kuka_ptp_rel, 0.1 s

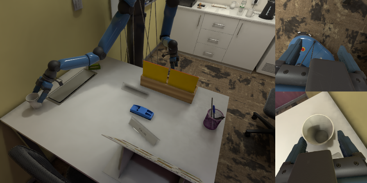R joints 80 38 64 0 -57 0, 207 -932 385, 13 -69 -71, -98 -18 0, 82. L joints -30 -19 131 -14 -104 58, 321 135 290, 22 14 -97, 54 -84 0, 94. Torso joints 546. Base. Camera 1152 -834 1144, -60 42 -68, 55 84 3

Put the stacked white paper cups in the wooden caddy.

R: PTP_REL {A1 0.00, A2 1.29, A3 -3.70, A4 0.01, A5 2.41, A6 0.00}
